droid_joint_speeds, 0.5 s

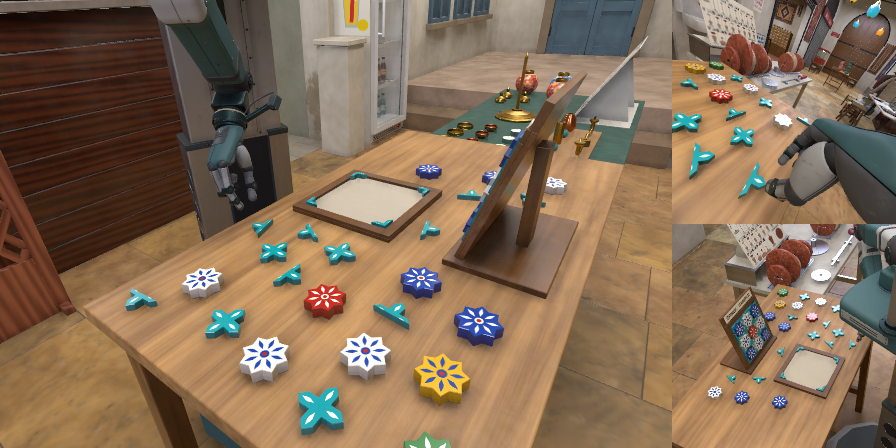R joints 31 99 131 -93 29, 264 -87 65, 28 18 -94, 59 -81 2, 14, tips 15 27 124, 15 67 125, 6 44 74. Torso joints 935. Base. Camera 954 -259 392, -77 41 -49, 48 87 -4

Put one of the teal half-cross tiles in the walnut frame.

[-0.14, 0.10, -0.21, 0.12, -0.01, 0.85, 0.000, 0.000, 0.000, 0.000, 0.000, 0.000, 0.000, 0.000, 0.000, 0.000, 0.000, 0.000, 0.000]
